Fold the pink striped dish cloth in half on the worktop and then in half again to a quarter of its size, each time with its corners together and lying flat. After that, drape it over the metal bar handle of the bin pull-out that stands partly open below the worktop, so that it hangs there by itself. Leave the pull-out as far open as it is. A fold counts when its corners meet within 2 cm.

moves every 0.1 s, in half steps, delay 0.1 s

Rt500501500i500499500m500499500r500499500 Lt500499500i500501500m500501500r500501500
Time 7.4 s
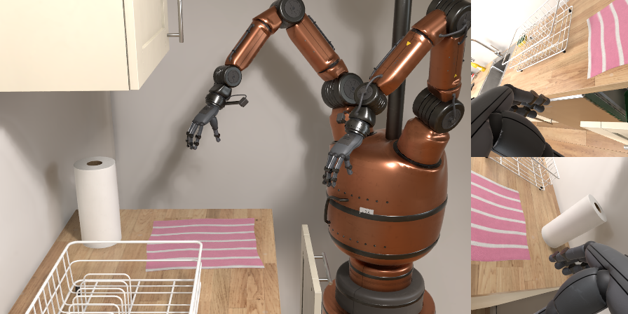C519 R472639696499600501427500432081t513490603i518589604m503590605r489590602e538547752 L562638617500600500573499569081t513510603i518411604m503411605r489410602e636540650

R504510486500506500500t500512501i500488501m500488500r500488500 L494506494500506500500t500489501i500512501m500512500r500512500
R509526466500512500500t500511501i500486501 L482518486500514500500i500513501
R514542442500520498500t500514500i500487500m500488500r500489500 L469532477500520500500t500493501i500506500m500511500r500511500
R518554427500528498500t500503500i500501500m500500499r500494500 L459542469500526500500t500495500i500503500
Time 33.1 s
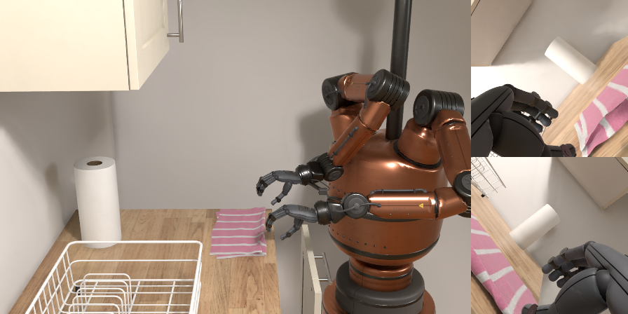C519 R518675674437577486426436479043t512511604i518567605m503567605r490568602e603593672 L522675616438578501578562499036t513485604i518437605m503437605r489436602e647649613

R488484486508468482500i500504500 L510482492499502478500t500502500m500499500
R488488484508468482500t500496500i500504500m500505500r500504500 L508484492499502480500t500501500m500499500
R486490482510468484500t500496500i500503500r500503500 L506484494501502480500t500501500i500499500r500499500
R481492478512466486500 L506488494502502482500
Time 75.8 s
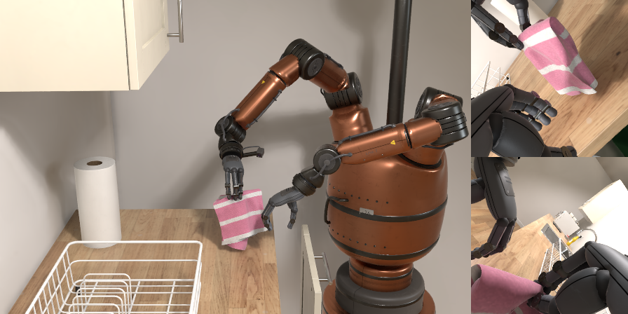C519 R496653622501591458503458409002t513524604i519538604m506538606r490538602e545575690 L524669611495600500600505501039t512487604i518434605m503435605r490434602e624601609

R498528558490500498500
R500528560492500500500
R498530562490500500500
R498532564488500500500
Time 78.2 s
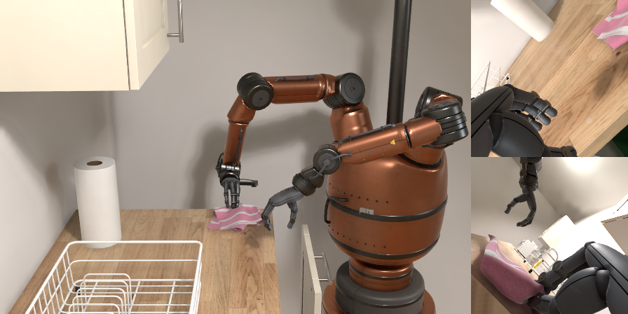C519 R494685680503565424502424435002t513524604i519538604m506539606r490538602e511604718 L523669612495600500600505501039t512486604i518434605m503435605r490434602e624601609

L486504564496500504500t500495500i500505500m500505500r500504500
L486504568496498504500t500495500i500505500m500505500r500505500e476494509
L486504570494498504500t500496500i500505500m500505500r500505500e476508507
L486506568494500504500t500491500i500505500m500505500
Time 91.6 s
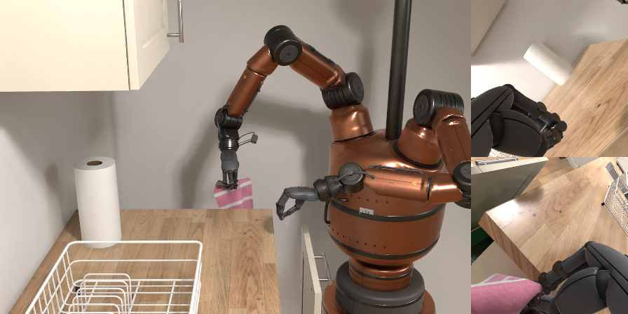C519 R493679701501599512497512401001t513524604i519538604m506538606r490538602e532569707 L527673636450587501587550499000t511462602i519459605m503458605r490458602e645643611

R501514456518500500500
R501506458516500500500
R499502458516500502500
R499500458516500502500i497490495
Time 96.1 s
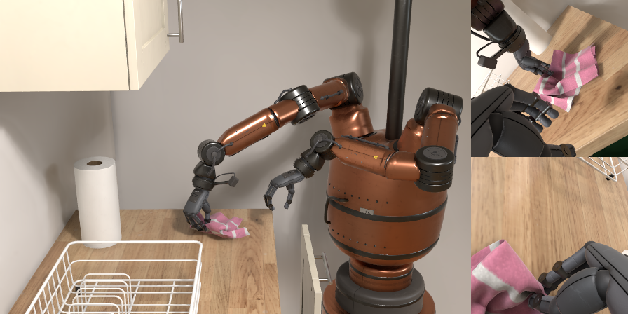C519 R471684640520596519430527434001t511524604i518537604m506538606r490538602e542607681 L525671649487599498597513520034t512484605i518438605m503438605r490437602e621631611

hold
R500498500
R498498498t503517495i498494497m498496497r499503500
R498496498t502507498i500509502m497508499r499512501
R498494498t501496500i500518502m499519500r499520500
R494478494t501492500i501519501m499520500r499519500
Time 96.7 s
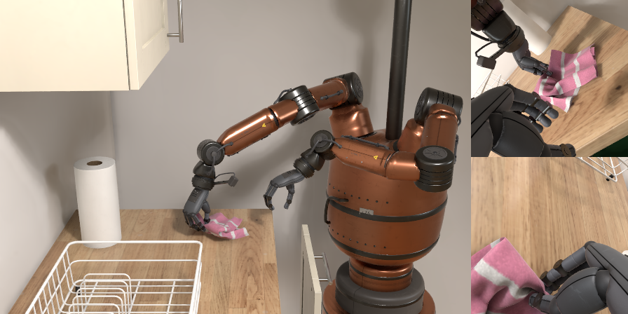C519 R471683640520596519430528434004t512526604i517543605m504543605r489545603e542607681 L525671649487599498597513519034t512484605i518438605m503438605r490437602e621631611

R492460492498498502500t500490501i500517499m500515500r501512499
R498442500494494506500t500495501i500509500
R510432512488488510500i500503500m500502500
R525442535486484512500
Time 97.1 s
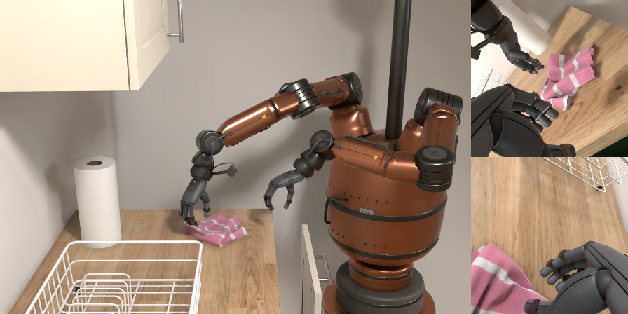C519 R470676639518597517431525432030t512518604i518560605m504560605r489560602e543602681 L525671649487599498597513519034t512484605i518438605m503438605r490437602e621631611

R538462559486480512500t500501500m500499500
R542486573486478510500i500499500
R544502581488478508500t500501500r500499500
R542510581492480508500
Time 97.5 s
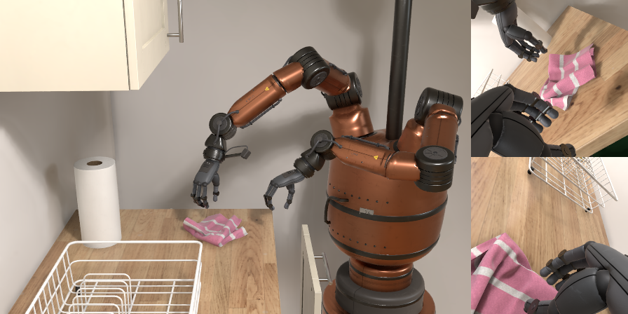C519 R477667651506600507441509420029t513518605i518560606m504560605r490561602e549580685 L525671649487599498597513519034t512484605i518438605m503438605r490437602e621631611

R540514577492480506500t500502500i500498500e489456536
R534518567492482506500t500501500i500499500m500499500e487478524
R528522557494484504500t500501500i500499500m499500500r500499500e486492514
R523524547496488502500m500499500
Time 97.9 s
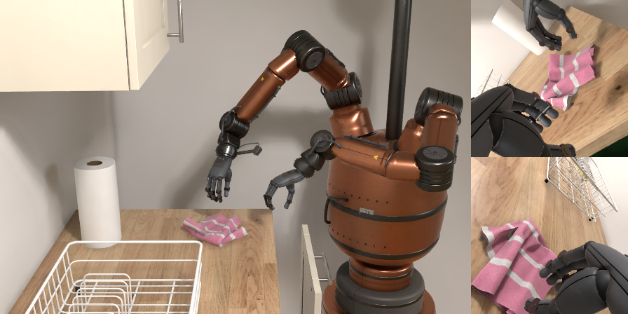C519 R485671667500600501452501412027t513519605i518559606m504560605r490560602e547569693 L525671649487599498597513519034t512484605i518438605m503438605r490437602e621631611

R519522538496490502500 L500500500
R513514522
hold
hold
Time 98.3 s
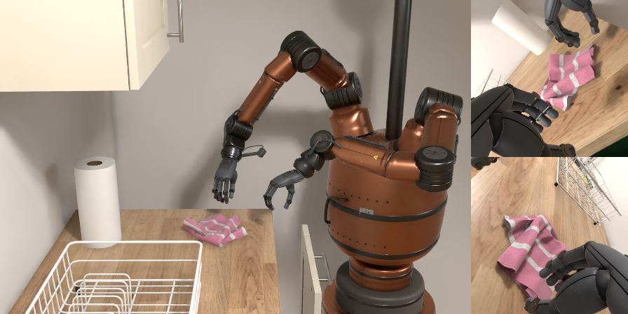C519 R488675673499600498457498410027t513520605i518559606m504559605r490559602e544570694 L525671649487599498597513519034t512484605i518438605m503438605r490437602e621631611

hold
R498514490500498500500
R497530480500494500500
R497538476500494500500
R497538476500494500500
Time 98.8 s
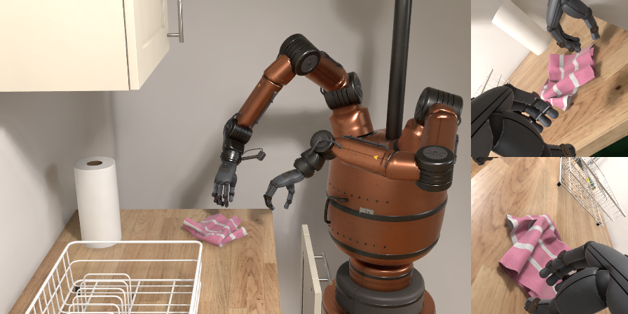C519 R488677672499600499458498409027t513520605i518559606m504559605r490559602e543573693 L525671649487599497597513519034t512484605i518438605m503438605r490437602e621631611

R498534484
R500530492500498500500e496530486
R502526496
R500522500
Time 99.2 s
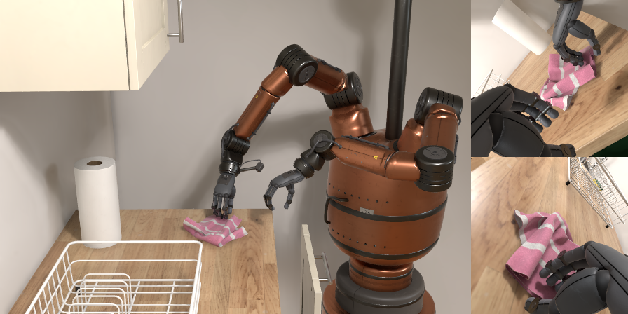C519 R488686667500600499462499408027t513520605i518559606m504559605r490559602e541580690 L525671649487599498597513519034t512484605i518438605m503438605r490437602e621631611

R500514502
hold
hold
R500506502i500501500m500501501
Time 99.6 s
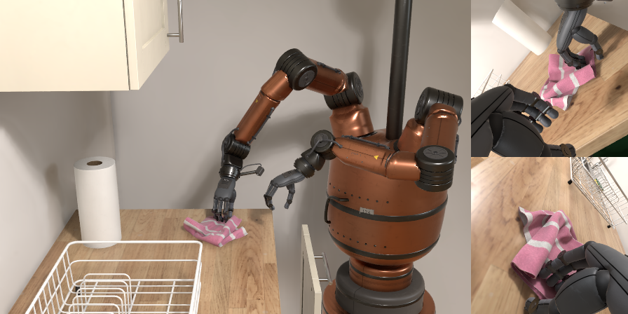C519 R488688667499600498462498408026t513520605i518558605m504558604r490559602e540582689 L526671649487599497597513519034t512484605i518438605m503438605r490437602e621631611

R500502502t500506500i500495500m500497501r500495500
hold
Rt500506500m500496501r500495500
Rt500505500i500495500m500496501r500495500
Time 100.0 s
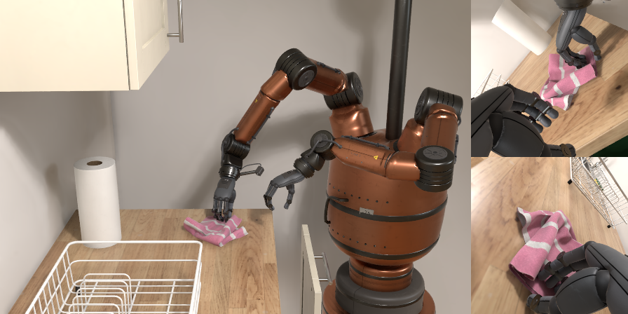C519 R487688667499600498462498408018t513524605i518554605m504555605r490555602e540582690 L525671649487599498597513519034t512484605i518438605m503438605r490437602e621631611

Rt500505500i500495500m500496501r500495500
Rt500505500i500495500m500496500r500495500
Rt500505500i500494500m500495500r500495500
Rt500505500i500494500m500496500r500495500
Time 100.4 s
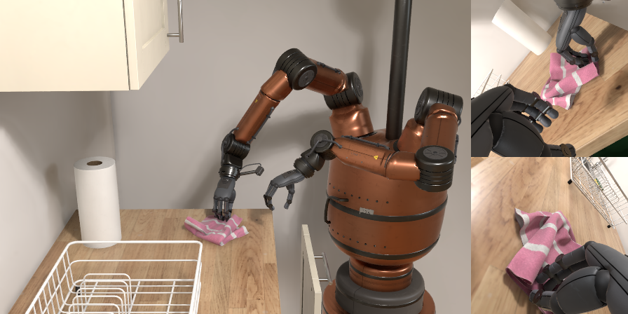C519 R487688667499600498462498408008t513529605i518550606m504550605r490550602e540582690 L525671649487599498597513519034t512484605i518438605m503438605r490437602e621631611

Rt500506500i500494500m500496501r500495500
Rt500506500i500494499m500496501r500495500
Rt500507499i500493498m500496500r500495500
Rt500508499m500495500r500495500
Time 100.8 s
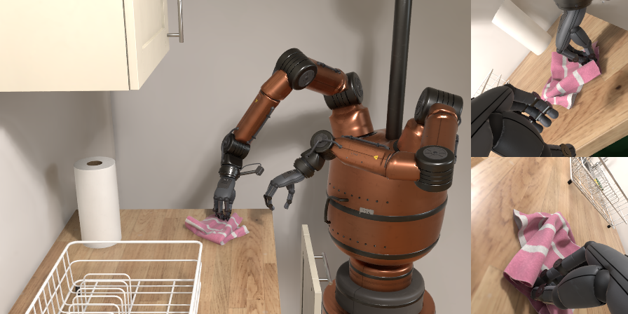C519 R487688667499600498462498408000t513533606i518544606m504545605r490544602e540582690 L525671649487599498597513519034t512484605i518438605m503438605r490437602e621631611

Rt500511497m500498499r500496500
Rt502519493i499492497m500496498
Rt503527489i498487494m500493496
hold
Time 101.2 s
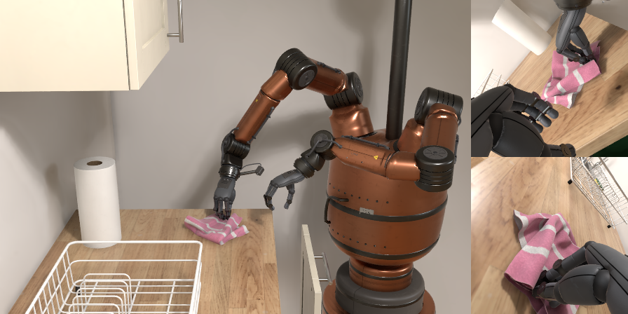C519 R487688667499600498462498408000t513536605i519542605m503544605r490539603e541582690 L525671649487599498597513519034t512484605i518438605m503438605r490437602e621631611

Rm501492497
hold
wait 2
R502490500t503524490
R504476498
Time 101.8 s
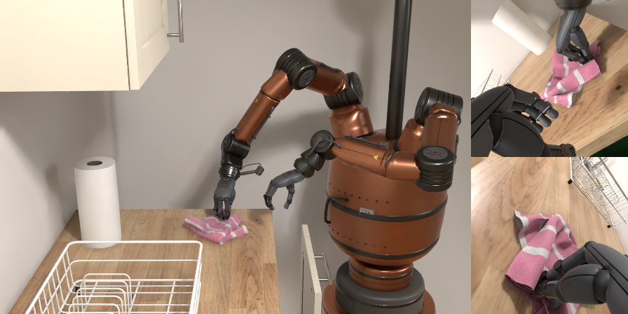C519 R487688667499600498462498408000t512537605i518541605m504544605r490538602e540582690 L525671649487599498597513519034t512484605i518438605m503438605r490437602e621631611

R506468494
R510466490
R514468486
R516474484e524480495
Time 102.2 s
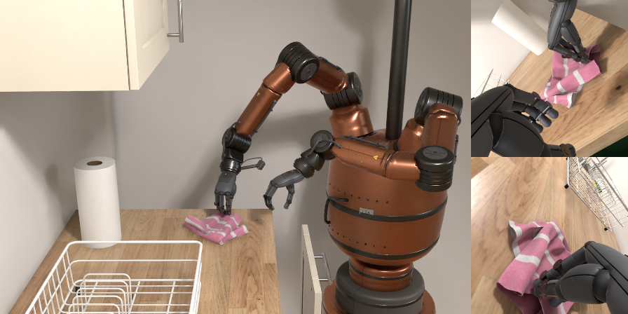C519 R489682665499600499462499408000t512538605i518542605m504544606r490538602e543576691 L525671649487599498597513519034t512484605i518438605m503438605r490437602e621631611

R520478481
R518480484
R510488490
R504496498
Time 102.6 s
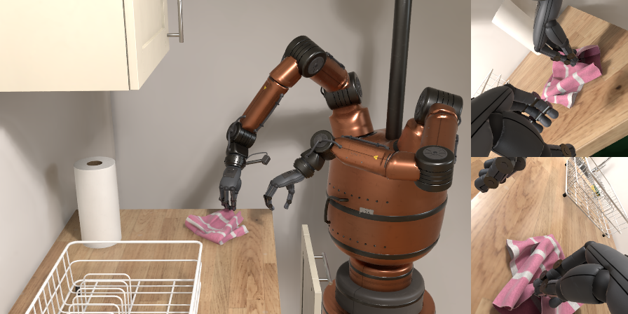C519 R492677662499600499462499408000t512538605i518542605m504544606r490538602e547572690 L525671649487599498597513519034t512484605i518438605m503438605r490437602e621631611

hold
hold
R490514510
R483528520
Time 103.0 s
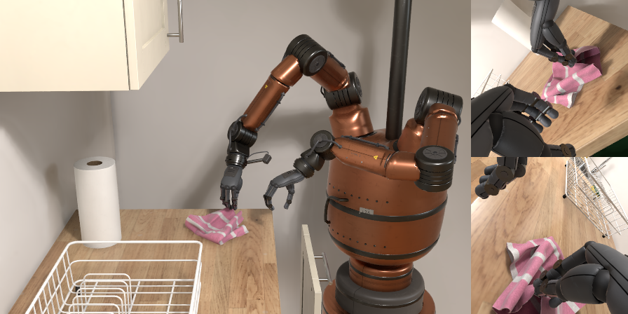C519 R493676661500600499462499408000t512538605i518542605m504544606r490538602e548572690 L525671649487599498597513519034t512484605i518438605m503438605r490437602e621631611

R479534525
R481532521t503522491
R488518512t502513495i499493497m500498498r499505500
Rt501496499i500506500m500507499r499516502
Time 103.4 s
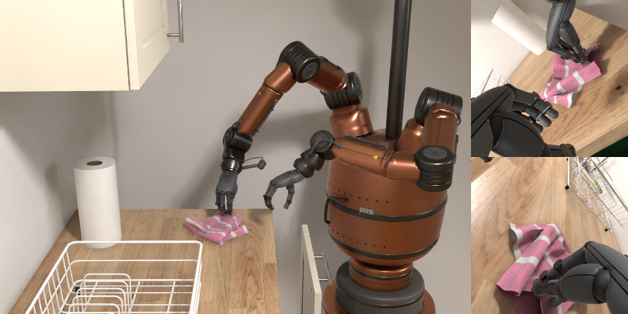C519 R489683666500600499462499408000t512538605i518542605m504544606r490538602e542577690 L525671649487599498597513519034t512484605i518438605m503438605r490437602e621631611

Rt501487500i500514501m500512500r499517501
Rt502482500i500514500m500510500r500514499
Rm500509500r501507499
Rr501504499
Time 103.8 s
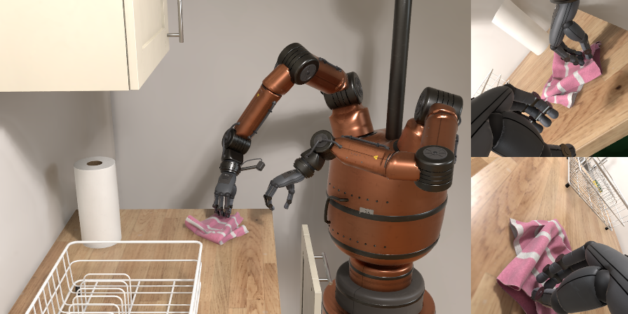C519 R488684666500600499462499408007t512532605i518551606m503552605r489553603e542578690 L525671649487599498597513519034t512484605i518438605m503438605r490437602e621631611

hold
hold
hold
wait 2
R500494502t500498500i500502499m500501500r500502500 Lt501505500i500495500m500495500r500495500
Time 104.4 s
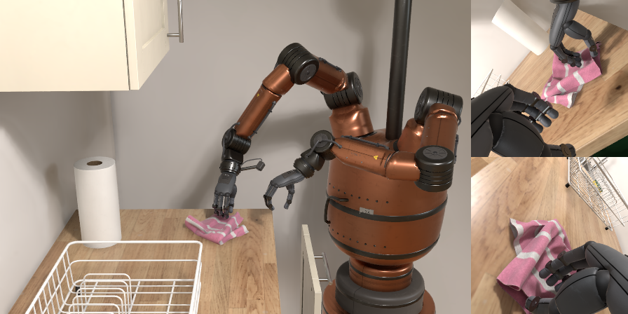C519 R488684666500600499462499408025t513521605i518558606m503558605r490559602e542578690 L525671649487599498597513519034t512484605i518438605m503438605r490437602e621631611

R498478510e506484506 L494500502500508498500
R493460520t500496500i500503500m500503500r500503500e506472514 L484500506500516496500
R481454533498498500500e495470524 L466498517500524494500t500505500i500495500m500495500r500495500
R471460541498496500500t500496500i500503500m500504500r500503500 L451500525500530492500
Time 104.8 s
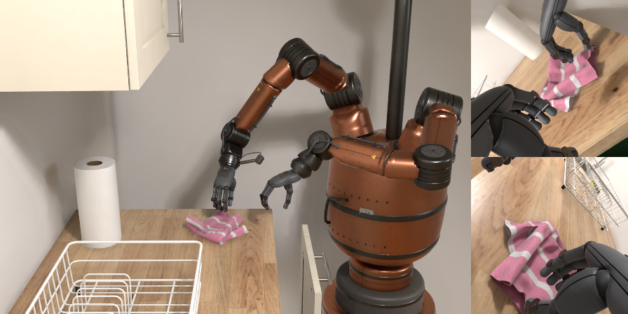C519 R487678669499600499462498408030t513518605i518561605m503560605r490561602e543575692 L523671650489599498599511512043t513488605i518433605m503433605r490432602e620630611

R459474549496496502500t500498500 L439502532500532492500
R455482549496496502500t500497500i500503500m500503500r500503500 L433502536500534494500e439490528
R455486549496494502500 L431502536500534496500e433496536
R457486547496494502500t500497500i500503500m500502500r500502500 L433502536500532496500e433494540
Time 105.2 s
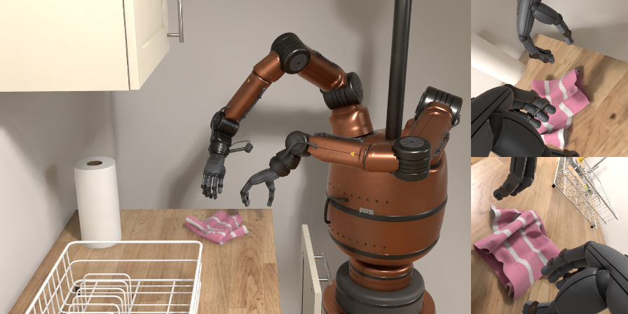C519 R480673678498600497465496407035t513516605i518563605m503564605r490564602e537572699 L512672656494600500599506490050t513492605i518429605m503429605r490429602e607626616

R463488541496496500500 L445500531500528496500
R473492531496496500500t500499500i500501500r500501500 L459500523500522498500
R486494516 L478500513
hold
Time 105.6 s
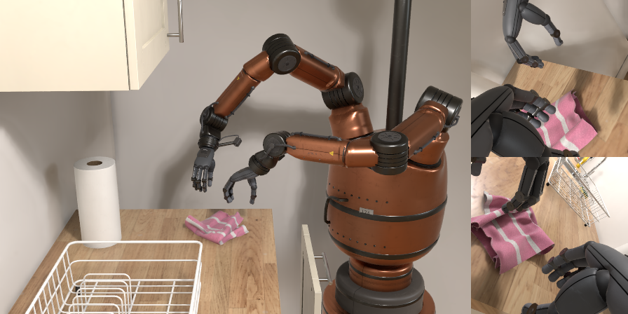C519 R472671687498600494468493405040t513513605i518566605m503565605r490565602e531573705 L499672663497600501595503469050t513492605i518429605m503429605r490429602e595625624

R500498500 L502500500500500500500
hold
L500500500
L500502500
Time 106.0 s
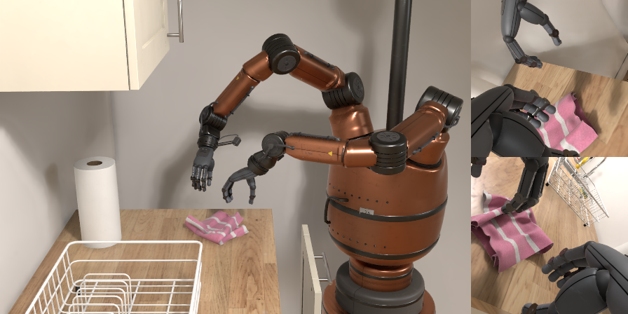C519 R471670687498600493469493405040t513513605i518566605m503566605r490566602e530573705 L499673663497600501595503468050t513492605i518429605m503429605r490429602e594625625

L496520502500504498500
L492542506498510498500
L492550508498510498500
L494550504500508498500e494530514
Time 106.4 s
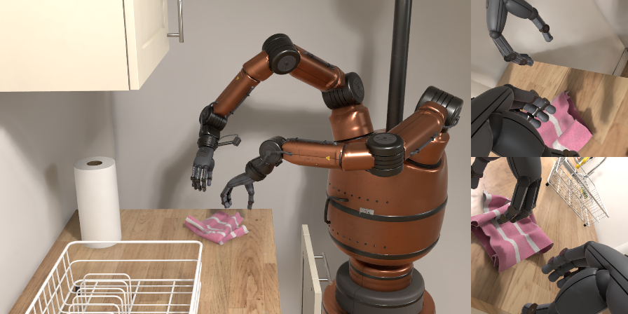C519 R471670687498600493469493405040t513513605i518566605m503566605r490566602e530573705 L498679664498600501593502464050t513492605i518429605m503429605r490429602e593627626

L498542502e494530512
L500536500e498522508
L500522500e500512504
hold
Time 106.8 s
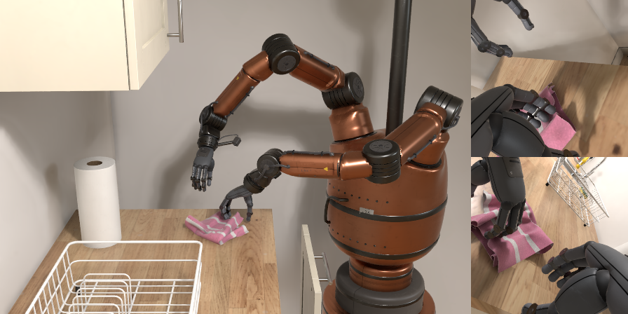C519 R471670687498600493469493405040t513513605i518566605m503566605r490566602e530573705 L497687665499600501592501461050t513492605i518429605m503429605r490429602e592632629

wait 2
Lt500495500i500505500m500505500r500505500
hold
Li500505500m500505500r500505500
Lt500496500i500505500m500505500r500505500
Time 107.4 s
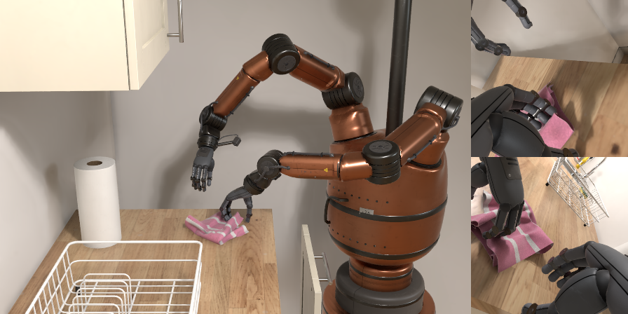C519 R471670687498600493469493405040t513513605i518566605m503566605r490566602e530573705 L497688665499600501592501462043t513489605i518433605m503433605r490432602e592633629

Lt500496500i500505500m500505500r500505500
Lt500496500i500505500m500505500r500505500
Lt500495500i500505500m500505500r500505500
Lt500495500i500505500m500505500r500505500
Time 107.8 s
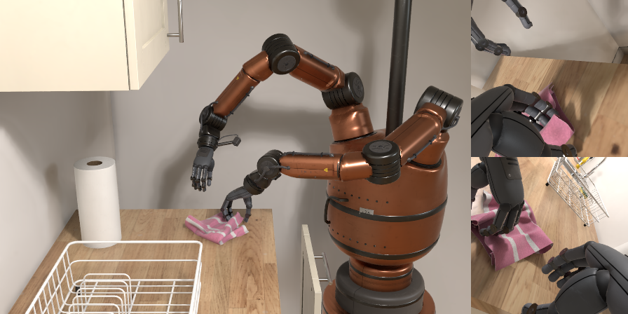C519 R471670687498600493469493405040t513513605i518566605m503566605r490566602e530573705 L497688665499600501592501462033t513484605i518439605m503438605r490438602e592633629

Lt500495500i500506500m500506500r500505500
Lt500494500i500506500m500506500r500505500
Lt500494500i500506500m500506500r500505500
Lt500494500i500506500m500506500r500505500
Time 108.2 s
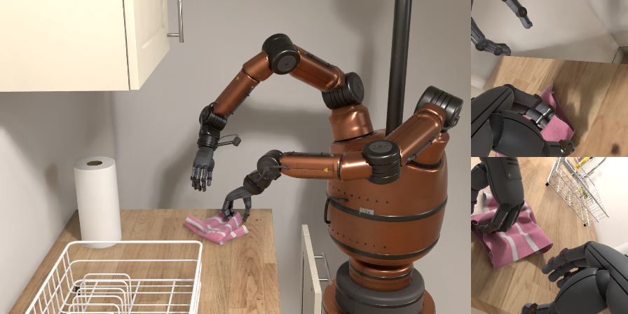C519 R471670687498600493469493405040t513513605i518566605m503566605r490566602e530573705 L497688665499600501592501462023t513480605i518444606m503444606r490443602e592633629

Lt500494500i500506500m500506500r500505500
Lt500494500i500506500m500506500r500505500
Lt500494500i500506500m500506500r500505500
Lt500493499i500506499m500506499r500506500
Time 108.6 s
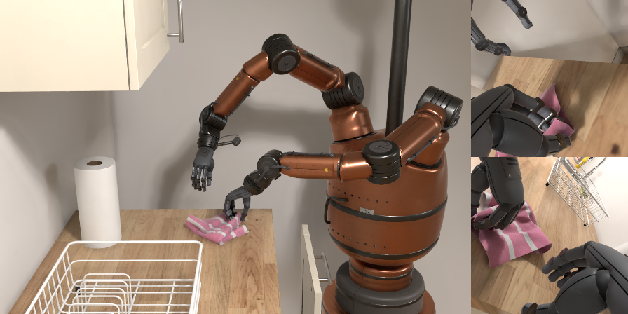C519 R471670687498600493469493405040t513513605i518566605m503566605r490566602e530573705 L497688665499600501592501462007t513472605i518452606m503452606r490450602e592633629

Lt500493499i500507498m500506499r500506500
Lt500492499i499507498m500506499r500506500
Lt500497499m500506500r500506500
Lt500492498i499503499m501503499
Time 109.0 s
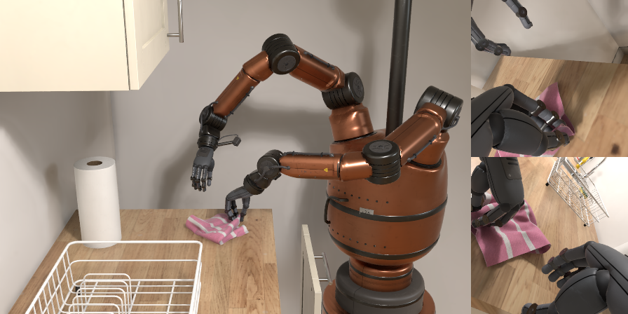C519 R471670687498600493469493405040t513513605i518566605m503566605r490566602e530573705 L497688665499600501592501462001t513470606i519456606m503457606r490456603e592633629

Lt501483494i499508497m501505497
Lt502475491i499512495m501506496
Lt503474489i498514494
Lm501507496
